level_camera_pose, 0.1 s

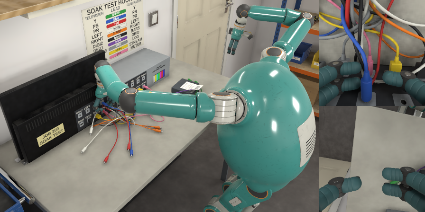R 409 734 1571, -9 99 5, -42 1 -91, 26, tips 0 -22 130, 12 21 131, -12 21 130. L -261 873 1219, -7 99 8, -63 2 -78, 27, tips 0 23 130, 12 -22 130, -12 -22 130. Base. Camera 1785, 0 57 82, 100 -1 0
R602683643491599505458501409026t500500500i500500500m500500500 L435718555493599508437502422027t500500500i500500500m500500500 B500500500

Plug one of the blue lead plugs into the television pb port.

L436716555493599508437502422028
